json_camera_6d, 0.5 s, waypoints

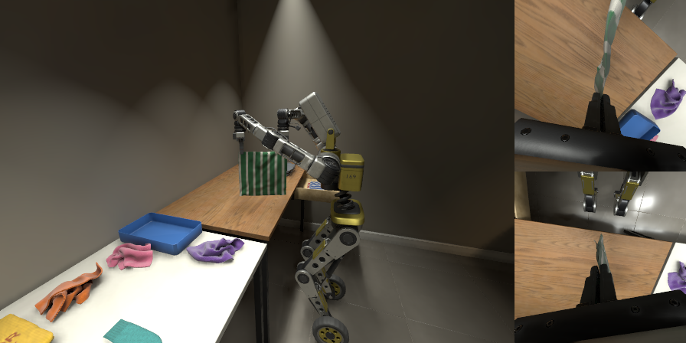R 154 -124 1271, 3 96 29, 2 29 -96, 3. L -92 -115 1268, 3 96 29, 2 29 -96, 3. Base. Camera 1430, -3 -96 -29
{"right": {"position": [0.154, -0.124, 1.271], "rotation": [0.999, -0.032, 0.009, 0.018, 0.293, -0.956], "gripper": 0.003}, "left": {"position": [-0.092, -0.115, 1.268], "rotation": [0.999, -0.039, 0.013, 0.024, 0.290, -0.957], "gripper": 0.003}, "base": [0.000, 0.000, 0.000]}

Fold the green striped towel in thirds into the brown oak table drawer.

{"right": {"position": [0.153, -0.119, 1.254], "rotation": [0.996, -0.004, -0.084, -0.079, 0.295, -0.952], "gripper": 0.006}, "left": {"position": [-0.092, -0.118, 1.277], "rotation": [0.996, -0.009, -0.087, -0.081, 0.292, -0.953], "gripper": 0.005}, "base": [0.000, 0.000, 0.000]}
